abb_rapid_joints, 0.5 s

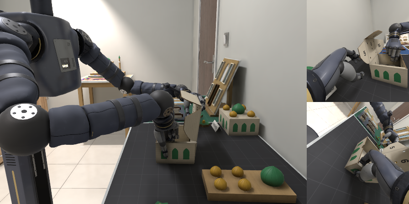R joints 47 45 -61 99 87 -61 -57, 487 -121 39, 13 4 -99, -6 100 3, 3, tips 13 33 124, 17 51 124, 3 51 123, -10 44 56, -22 42 51. L joints 34 33 -35 72 125 -53 -57, 590 110 101, -1 -78 -63, -60 51 -62, 39, tips 15 -20 124, 24 -74 125, 7 -74 125, -10 -40 66, -22 -39 59. Torso joints 678. Base. Camera 533 -797 378, -12 96 -24, 99 11 -2
T_ROB_R: MoveAbsJ [47.1,44.6,-60.8,98.7,87.4,-60.6,-56.6], vmax, fine, tool0;
T_ROB_R: g_MoveTo 3.0;
T_ROB_R: Set_thumb [13.2,33.3,124.0];
T_ROB_R: Set_index [17.0,51.4,124.0];
T_ROB_R: Set_middle [2.6,51.3,123.2];
T_ROB_R: Set_ring [-10.1,43.6,56.0];
T_ROB_R: Set_little [-22.1,41.7,51.1];
T_ROB_L: MoveAbsJ [34.0,33.0,-34.6,72.1,124.8,-52.6,-57.1], vmax, fine, tool0;
T_ROB_L: g_MoveTo 38.9;
T_ROB_L: Set_thumb [15.1,-20.0,124.2];
T_ROB_L: Set_index [24.1,-73.9,124.9];
T_ROB_L: Set_middle [6.8,-73.8,125.1];
T_ROB_L: Set_ring [-9.9,-40.0,66.4];
T_ROB_L: Set_little [-21.5,-39.2,59.2];
Set_torso [677.6];
Set_base [0.0,0.0,0.0];

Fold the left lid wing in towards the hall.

T_ROB_R: MoveAbsJ [46.1,43.8,-61.1,96.2,88.0,-60.1,-58.5], vmax, fine, tool0;
T_ROB_R: g_MoveTo 0.0;
T_ROB_R: Set_thumb [19.3,68.0,108.1];
T_ROB_R: Set_index [19.5,37.4,118.0];
T_ROB_R: Set_middle [5.3,39.5,116.5];
T_ROB_R: Set_ring [-10.1,43.0,56.1];
T_ROB_R: Set_little [-21.7,41.7,51.0];
T_ROB_L: MoveAbsJ [27.8,38.1,-36.8,88.6,122.0,-42.6,-50.4], vmax, fine, tool0;
T_ROB_L: g_MoveTo 38.6;
T_ROB_L: Set_thumb [15.3,-20.3,124.2];
T_ROB_L: Set_index [24.2,-74.0,124.9];
T_ROB_L: Set_middle [6.8,-73.9,125.1];
T_ROB_L: Set_ring [-10.0,-40.6,66.3];
T_ROB_L: Set_little [-21.3,-39.2,59.3];
Set_torso [676.6];
